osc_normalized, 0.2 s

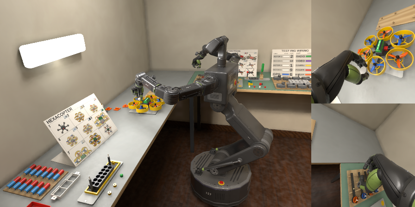R 399 -393 1009, 1 0 -100, 94 -34 1, 11, tips 17 29 106, 18 65 108, 6 44 74, -10 40 66, -21 39 59. L 508 375 967, 2 -1 -100, -87 50 -2, 18, tips 16 -29 124, 24 -60 125, 6 -64 126, -10 -43 56, -22 -41 51. Base. Camera -508 1590 1590, 54 -75 -39, -83 -56 -8

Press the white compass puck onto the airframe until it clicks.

[0.000, 0.000, 0.000, 0.000, 0.000, 0.000, 0.78, 0.000, 0.000, 0.000, 0.000, 0.000, 0.000, 0.000, 0.000, 0.000, 0.000, 0.000, 0.000, 0.000, 0.000, 0.000, 0.129, -0.188, 0.003, 0.003, 0.004, -0.238, 0.93, 0.000, 0.000, 0.000, 0.000, 0.000, 0.000, 0.000, 0.000, 0.000, 0.000, 0.000, 0.000, 0.000, 0.000, 0.000, 0.000, 0.000, 0.000]
